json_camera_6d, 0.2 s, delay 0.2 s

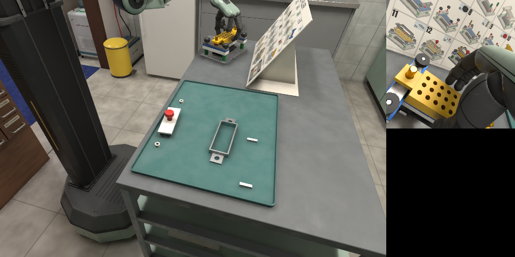R 151 -423 1050, -2 74 68, 79 42 -44, 65, tips 20 14 148, 31 98 150, 8 98 150, -13 48 79. Camera 1370, 1 -74 -68
{"arm": {"position": [0.151, -0.423, 1.050], "rotation": [0.607, -0.531, 0.592, 0.795, 0.420, -0.438], "gripper": 0.065, "thumb": [0.020, 0.014, 0.148], "index": [0.031, 0.098, 0.150], "middle": [0.008, 0.098, 0.150], "ring": [-0.013, 0.048, 0.079]}}

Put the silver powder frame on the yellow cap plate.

{"arm": {"position": [0.152, -0.432, 1.041], "rotation": [0.607, -0.531, 0.592, 0.795, 0.420, -0.438], "gripper": 0.065, "thumb": [0.020, 0.013, 0.149], "index": [0.031, 0.098, 0.150], "middle": [0.008, 0.098, 0.150], "ring": [-0.013, 0.049, 0.080]}}
